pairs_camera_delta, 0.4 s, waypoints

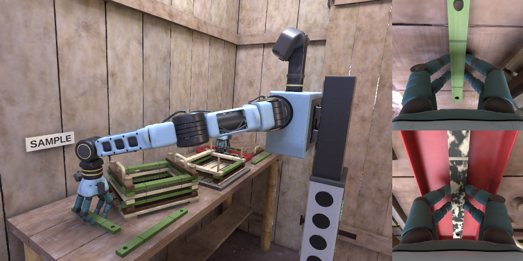R 161 132 1528, -4 98 19, 56 -13 82, 20, tips 18 -17 131, 19 19 131, -19 19 131, -19 -17 130. L -319 270 777, -4 98 19, 56 -13 82, 20, tips 19 18 130, 19 -18 130, -19 -18 131, -19 18 131. Base. Camera 437, 4 -98 -19

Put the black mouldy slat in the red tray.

R: position x=+0 y=+7 z=+1 rotation rx=+0.1 ry=+0.0 rz=+0.1 grip=-15 thumb thumb_x=+0 thumb_y=+12 thumb_z=-5 index index_x=+0 index_y=-18 index_z=-7 middle middle_x=+0 middle_y=-19 middle_z=-8 ring ring_x=+0 ring_y=+17 ring_z=-7 | L: position x=+0 y=+1 z=+0 rotation rx=+0.0 ry=+0.0 rz=+0.1 grip=-15 thumb thumb_x=+0 thumb_y=-13 thumb_z=-4 index index_x=-2 index_y=+23 index_z=-10 middle middle_x=-2 middle_y=+24 middle_z=-11 ring ring_x=-2 ring_y=-24 ring_z=-11 | base forward=+0 left=+0 turn_left=+0.0
